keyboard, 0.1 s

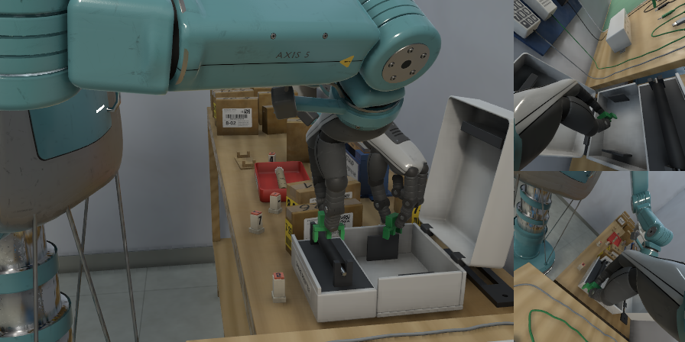R 74 236 585, 0 100 0, -14 0 99, 0, tips 16 36 124, 16 58 125, 7 45 63. L 190 318 773, 1 100 0, -69 1 73, 1, tips 15 -34 124, 16 -56 125, 7 -44 65. Base. Camera 422, 0 30 95, 100 2 0

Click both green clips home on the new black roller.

R> d6 f7 w19 x1 L> a16 r10 w7 e6 x1
